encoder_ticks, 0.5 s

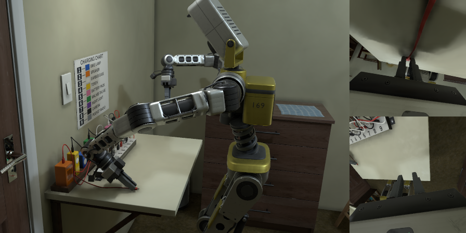R joints 109 76 -107 106 115 -86 27, 376 -313 211, -10 34 -93, 0 -94 -35, 25. L joints 80 31 -122 58 127 -96 26, 376 257 15, -74 -9 -67, 12 -99 0, 11. Torso joints 426. Base. Camera -22 1434 672, 19 -94 -29, -98 -21 3
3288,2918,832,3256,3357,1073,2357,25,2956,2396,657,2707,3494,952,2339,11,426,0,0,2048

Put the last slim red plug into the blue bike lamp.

3288,2918,832,3256,3357,1073,2357,25,2981,2410,664,2738,3492,946,2359,0,426,0,0,2048
